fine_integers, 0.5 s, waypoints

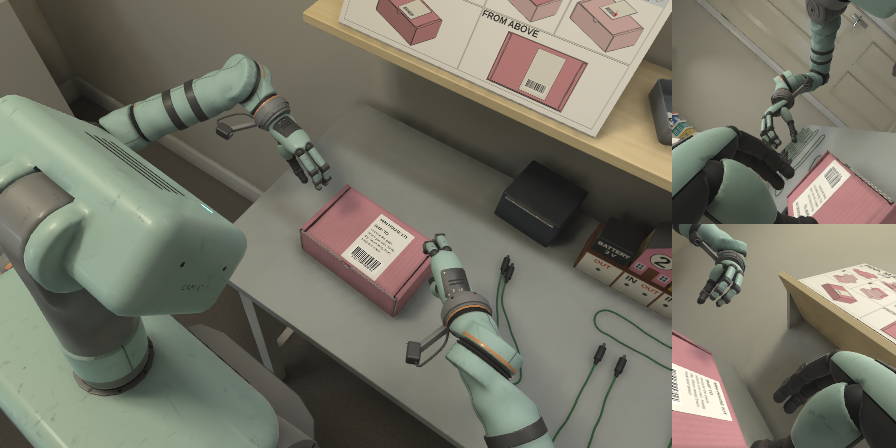R 453 -129 951, 41 39 -82, 58 59 57, 36, tips 13 15 105, 18 63 105, 3 64 106. L 465 124 952, -6 -52 -85, 12 84 -52, 36, tips 13 -15 104, 18 -64 105, 3 -64 105. Base. Camera 58 -254 1653, 43 34 -83, 63 -78 0
45342,-12910,95129,10678,25773,7927,3574,1256,1520,10457,1777,6318,10507,297,6391,10562,46518,12366,95188,-1997,-29941,8448,3636,1288,-1465,10435,1778,-6361,10498,301,-6361,10550,0,0,0

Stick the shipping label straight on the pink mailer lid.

45410,-12893,95030,10712,25764,7895,3558,1272,1537,10499,1815,6333,10584,300,6400,10558,46284,12964,95194,-2057,-29854,8440,3609,1213,-1465,10407,1869,-6395,10568,303,-6382,10555,32,-17,-3
